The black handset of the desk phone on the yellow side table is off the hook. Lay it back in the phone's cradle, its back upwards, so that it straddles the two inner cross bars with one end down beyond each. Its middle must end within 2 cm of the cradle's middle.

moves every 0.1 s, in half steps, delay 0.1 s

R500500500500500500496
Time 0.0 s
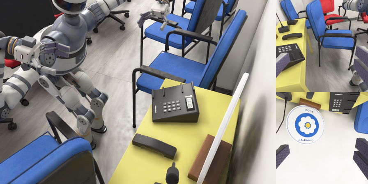C545 R433621411593533487510510599120e363663394 L512646511452536420417509554120e492631604

R514510495503502503500
R536524484507502507491
R561540475511504512500
R576552468513506515489
R584560465516508518500
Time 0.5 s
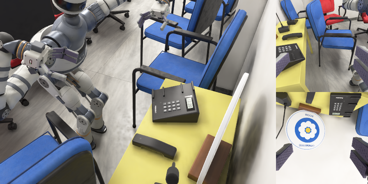C545 R443628406590541488512504599105e363662394 L512646511452536420417509554120e492631604

R587566463519510521494
R589570464518510524500
R586572464518510524493
R586574464520512522500
R584578465521512524493e535420491
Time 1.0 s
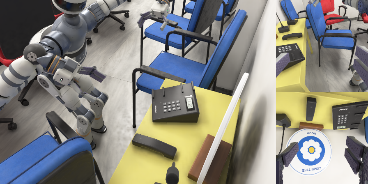C545 R466646397578561489521491597092e365647392 L512646511452536420417509554120e492631604

R581580465521510524500e553430490
R578584468521510524494e569444490
R577586469520510522500
R575588471519510521495e584464495
R568586472517510519500e588482497
